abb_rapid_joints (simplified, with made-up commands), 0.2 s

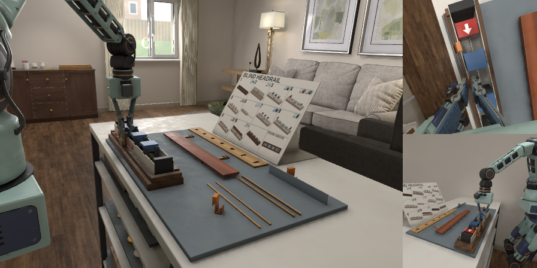R joints -61 47 -26 85 24 53 -52, 438 401 87, 1 1 -100, 98 -17 1, 9. Torso joints 393. Base. Camera 41 -501 371, 60 75 -28, 79 -62 2
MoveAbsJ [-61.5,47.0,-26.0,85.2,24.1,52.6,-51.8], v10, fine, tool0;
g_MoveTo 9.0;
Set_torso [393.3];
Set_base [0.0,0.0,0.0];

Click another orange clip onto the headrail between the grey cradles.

MoveAbsJ [-61.4,46.7,-26.0,85.0,24.0,52.8,-51.8], v20, fine, tool0;
g_MoveTo 0.2;
Set_base [-0.2,0.1,0.0];
